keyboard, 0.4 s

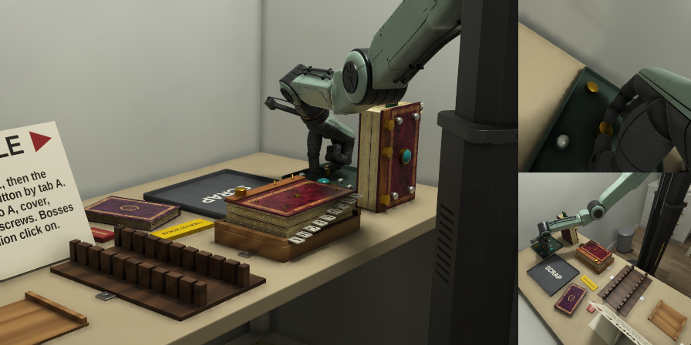R 166 521 1948, 0 100 1, 71 -1 70, 7, tips 22 38 128, 24 73 130, 8 54 76, -14 51 68. Base. Camera 535, 0 26 97, 100 -1 0

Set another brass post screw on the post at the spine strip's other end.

> r14 x7
